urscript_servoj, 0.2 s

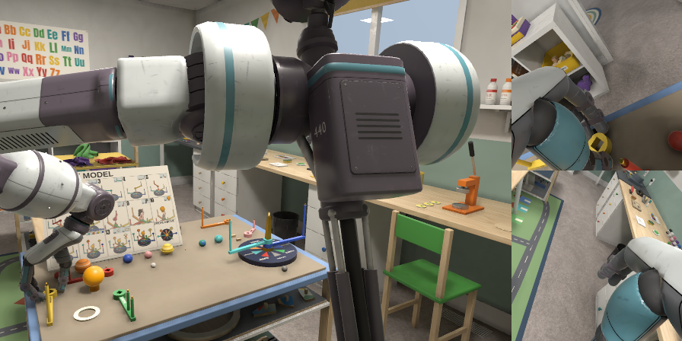R joints 98 54 -62 82 -117 70 -155, 884 -411 351, 1 0 -100, 100 0 1, 119, tips 21 -14 152, 30 130 154, 6 130 155. L joints 76 81 -88 116 54 -97 159, 433 562 30, -1 0 -100, 42 -91 0, 25, tips 22 -31 154, 34 -76 156, 9 -77 155. Torso joints 485. Camera -546 316 536, 94 -29 -20, -29 -96 3
servoj([1.7043, 0.9350, -1.0832, 1.4239, -2.0343, 1.2269, -2.7032]) # right
rq_move(0) # right
set_thumb([0.021, -0.014, 0.152]) # right
set_index([0.030, 0.130, 0.154]) # right
set_middle([0.006, 0.130, 0.155]) # right
servoj([1.3290, 1.4056, -1.5402, 2.0302, 0.9428, -1.6999, 2.7671]) # left
rq_move(201) # left
set_thumb([0.022, -0.031, 0.154]) # left
set_index([0.034, -0.076, 0.156]) # left
set_middle([0.009, -0.077, 0.155]) # left
set_torso([0.485])

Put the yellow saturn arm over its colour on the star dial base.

servoj([1.7057, 0.9336, -1.0833, 1.4228, -2.0348, 1.2279, -2.7033]) # right
servoj([1.3269, 1.4015, -1.5425, 2.0249, 0.9428, -1.6986, 2.7650]) # left
rq_move(232) # left
set_thumb([0.022, -0.033, 0.153]) # left
set_index([0.033, -0.068, 0.155]) # left
set_middle([0.009, -0.078, 0.154]) # left
